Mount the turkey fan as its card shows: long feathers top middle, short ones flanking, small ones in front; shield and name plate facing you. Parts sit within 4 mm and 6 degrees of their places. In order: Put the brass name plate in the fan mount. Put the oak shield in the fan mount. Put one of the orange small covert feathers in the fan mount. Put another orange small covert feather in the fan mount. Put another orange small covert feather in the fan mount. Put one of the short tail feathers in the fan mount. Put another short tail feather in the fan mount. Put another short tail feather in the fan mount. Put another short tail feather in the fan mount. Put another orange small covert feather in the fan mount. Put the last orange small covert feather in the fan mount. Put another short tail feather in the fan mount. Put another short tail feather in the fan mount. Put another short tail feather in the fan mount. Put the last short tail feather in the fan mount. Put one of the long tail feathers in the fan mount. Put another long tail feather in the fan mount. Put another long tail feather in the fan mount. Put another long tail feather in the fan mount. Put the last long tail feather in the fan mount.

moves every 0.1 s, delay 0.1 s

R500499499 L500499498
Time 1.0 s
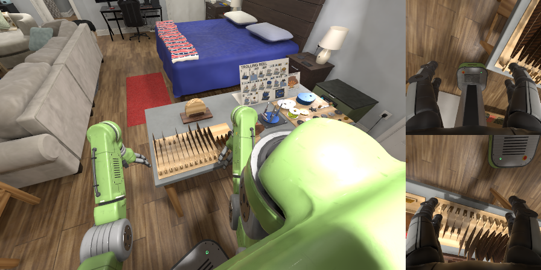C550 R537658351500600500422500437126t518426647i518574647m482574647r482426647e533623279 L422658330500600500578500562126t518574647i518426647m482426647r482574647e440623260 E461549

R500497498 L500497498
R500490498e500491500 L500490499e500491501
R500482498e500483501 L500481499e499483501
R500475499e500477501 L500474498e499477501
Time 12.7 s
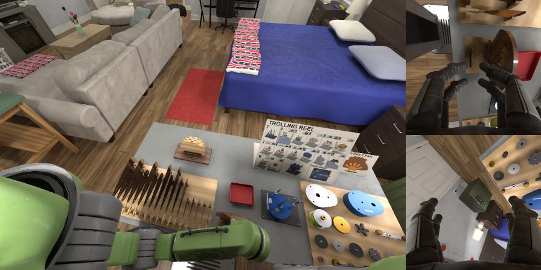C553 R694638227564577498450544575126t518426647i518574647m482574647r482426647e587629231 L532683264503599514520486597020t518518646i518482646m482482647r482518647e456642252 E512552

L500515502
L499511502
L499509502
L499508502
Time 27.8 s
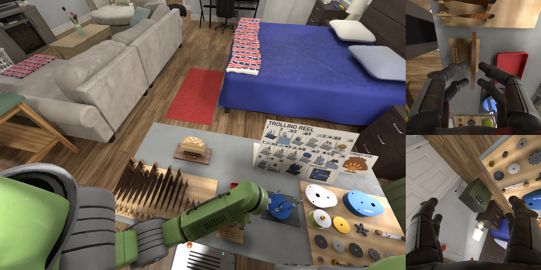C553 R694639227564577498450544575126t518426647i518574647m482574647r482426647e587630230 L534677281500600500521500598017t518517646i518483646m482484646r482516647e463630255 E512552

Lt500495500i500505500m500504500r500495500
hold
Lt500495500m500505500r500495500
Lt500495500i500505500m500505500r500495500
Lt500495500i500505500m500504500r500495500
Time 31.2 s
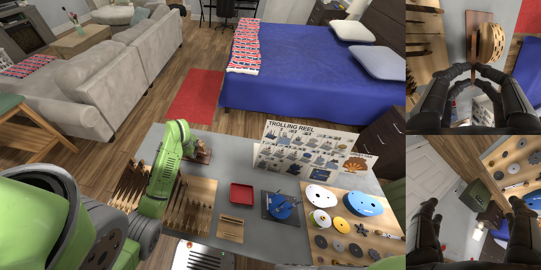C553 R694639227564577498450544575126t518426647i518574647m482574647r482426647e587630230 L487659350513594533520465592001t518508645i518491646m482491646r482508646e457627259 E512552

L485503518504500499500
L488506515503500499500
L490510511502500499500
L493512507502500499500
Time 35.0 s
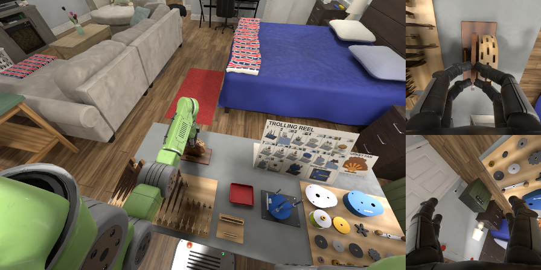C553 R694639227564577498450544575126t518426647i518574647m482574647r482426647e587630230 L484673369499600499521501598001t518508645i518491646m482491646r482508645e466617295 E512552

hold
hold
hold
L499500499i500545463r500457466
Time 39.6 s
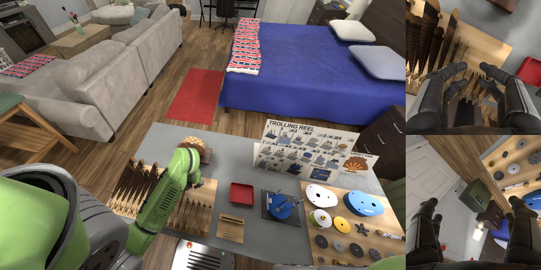C553 R694638227564577498450544575126t518426647i518574647m482574647r482426647e587628230 L487672310499600509599499515018t519517647i518483647m482482646r482517647e449622241 E512552

L499508473500517500500t500496500i500505500m500504500r500495500
L499509476500515500500t500498500i500504499m500504499r500496499
L499510478500513500500t500490495i500517493m500516493r500484493
L500512482500511500500t500499500i500502500m500501500r500498500
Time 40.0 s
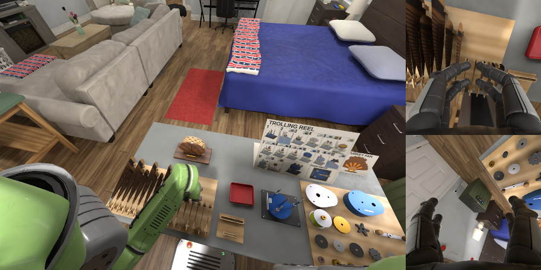C553 R694638227564577498450544575126t518426647i518574647m482574647r482426647e587628231 L487676299501600510600500491007t519511646i518488646m482487646r482512646e441622233 E512552

L500515485500509500500t500494498i500509497m500508497r500491497
L499518490500506500500t500504502i500494503m500496503r500505503
L499519496500504500500m500497502
L500517501
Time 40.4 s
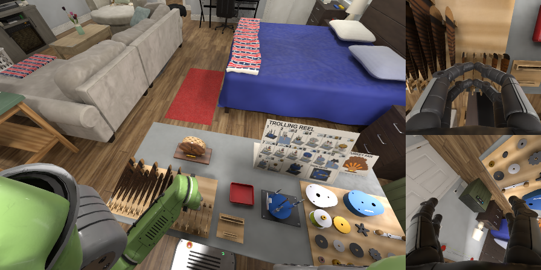C553 R694638227564577498450544575126t518426647i518574647m482574647r482426647e587628230 L488682294502600510598500479000t519509645i518493645m482491645r482507645e436624230 E512552

L500514502
L499510502500499500500
Lr500501500
Le500534500
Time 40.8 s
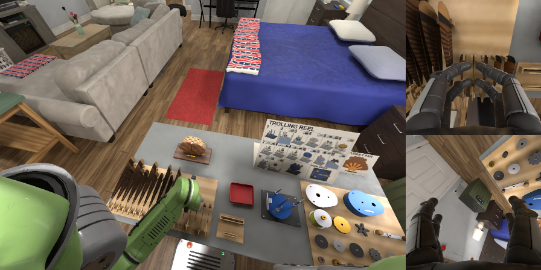C553 R694638227564577498450544575126t518426647i518574647m482574647r482426647e587628230 L488688294501600510598501479007t519511646i518489647m482489646r482511647e436626230 E512552

hold
Le500533500
Le500533500
Le500533500
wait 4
L500503500501500499500
L500506500
Re500499500 L500508501e500508499
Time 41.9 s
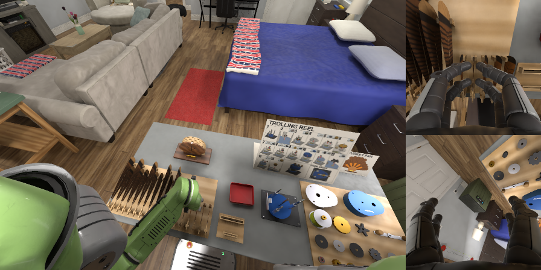C553 R694638227564577498450544575126t518426647i518574647m482574647r482426647e587629230 L488688294502599510598500479007t519511646i518489647m482489646r482512647e436626230 E512552

Re500498500 L499508501e501510500
Re500498500 L499507501e501508499
L499505501
hold
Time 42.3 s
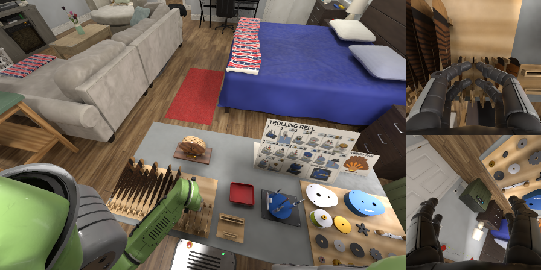C553 R694637227564577498450544575126t518426647i518574647m482574647r482426647e587627230 L488690295502599511598500479007t519511646i518489647m482489646r482512647e436628230 E512552

hold
Lt500498500i500503500m500502500r500497500
Lt500496500i500505500m500504500r500495500
L499501500t500496500i500505500r500495500
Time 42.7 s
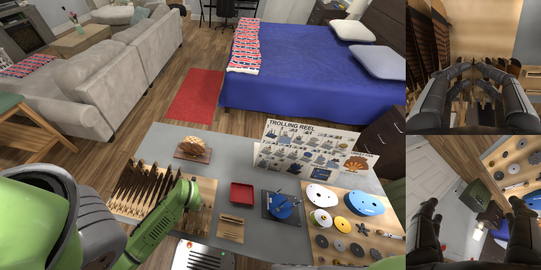C553 R694637227564577498450544575126t518426647i518574647m482574647r482426647e587627230 L488691295502599511598500479005t519511646i518490647m482490646r482510647e436628230 E512552

Lt500496500i500505500m500505500r500495500
Lt500499500i500501500m500501500r500499500
Lt500488494i500519490m500519491r500481490
Lt500476485i500536475m500535476r500464475
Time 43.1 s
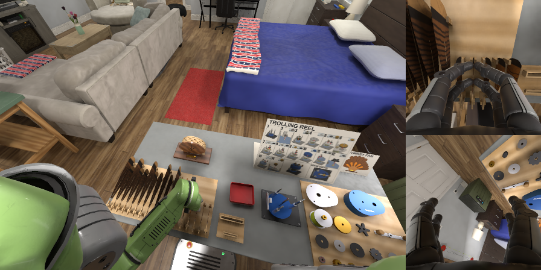C553 R694637227564577498450544575126t518426647i518574647m482574647r482426647e587627230 L488691295502599511598500479000t519508647i518492647m482492647r482508647e436629230 E512552

Lt500467476i500545461m500544462r500455461
R499499500 Lt500469477i500543463m500543463r500456462
L499498500m500542464r500457463
L499491500t500470479r500457464
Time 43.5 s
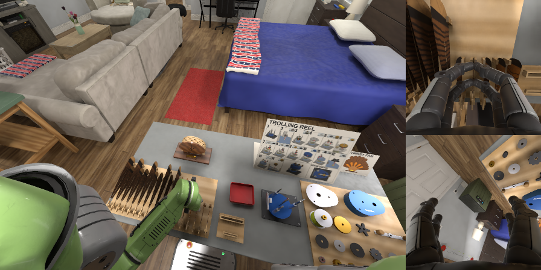C553 R694637227564577498450544575126t518426647i518574647m482574647r482426647e587627230 L488691295502599510598500479000t519505645i518495646m482494645r482505645e436629230 E512552

L499483500
L497478501500499500500
L496476504501497500500
L492478508502494501500
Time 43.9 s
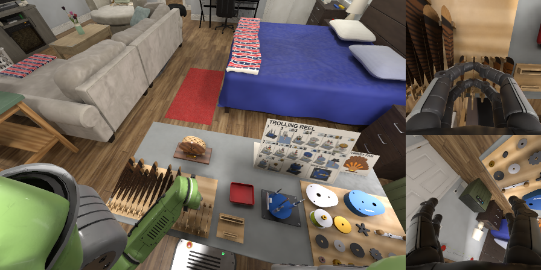C553 R694637227564577498450544575126t518426647i518574647m482574647r482426647e587627230 L488684295502599511598500480000t519505645i518494646m482494645r482505645e436627230 E512552

L488480512503491503500
L484482516504487503500
L482483519505485504500
L481485522506484504500
